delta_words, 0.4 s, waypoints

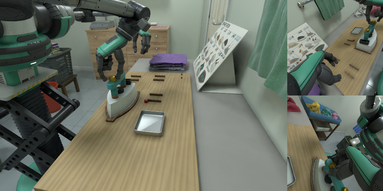R -119 209 525, -5 100 2, -93 -4 -37, 16, tips 15 25 124, 15 69 125, 7 43 74, -10 40 66, -21 38 58. L -32 209 871, -17 96 -20, -75 0 67, 36, tips 15 -21 125, 24 -73 126, 7 -72 126, -10 -40 66, -21 -39 59. Base. Camera 364, -2 48 88, 100 4 0

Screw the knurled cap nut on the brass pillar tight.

R right 1 up 1 near 1 ccw 54 tipright 1 open 1t500499500i500500500m500500500r500500500l500500501 L up 1 open 1t500500500i500500500m500500500r500500500l500500500 B500500500
